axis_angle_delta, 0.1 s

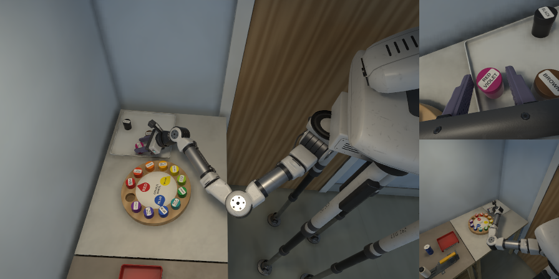R 930 109 50, 81 14 -57, 16 -99 -2, 49. Base. Camera 483 683 1029, 14 -59 -80, -94 -33 8

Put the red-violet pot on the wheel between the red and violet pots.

position: 0.0 0.0 0.0; gripper: 2.9
